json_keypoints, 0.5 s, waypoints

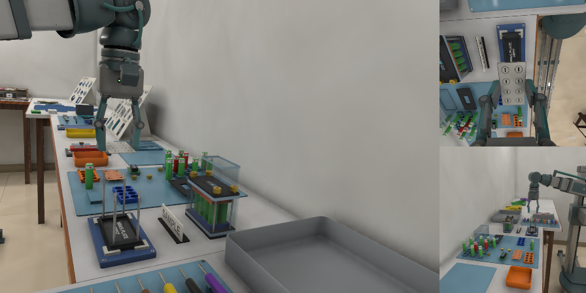R 247 -497 972, 0 0 -100, 2 100 0, 45. Base. Camera -307 -379 1086, 84 -50 -19, -50 -86 9
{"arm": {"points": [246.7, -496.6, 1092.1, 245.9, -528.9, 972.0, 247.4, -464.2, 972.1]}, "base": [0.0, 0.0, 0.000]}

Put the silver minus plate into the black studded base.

{"arm": {"points": [213.7, -499.4, 984.9, 213.1, -529.5, 865.0, 213.6, -469.5, 864.9]}, "base": [-0.6, 0.0, 0.000]}
